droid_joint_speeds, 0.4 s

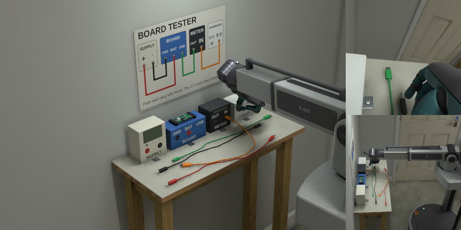R joints 14 83 187 -34 -84 121, 692 -273 66, 27 -7 -96, -58 -81 -11, 11, tips 17 27 104, 17 69 105, 7 37 87, -9 31 78, -18 32 70. Torso joints 699. Base. Camera -550 1185 1041, 67 -58 -46, -67 -74 -4

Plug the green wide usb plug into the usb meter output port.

[0.12, 0.00, 0.107, 0.08, -0.39, 0.39, 0.88, 0.000, 0.000, 0.000, 0.000, 0.000, 0.000, 0.000, 0.000, 0.000, 0.000, 0.000, 0.000, 0.000, 0.000, 0.000, 0.000, 0.000, 0.000, 0.000]
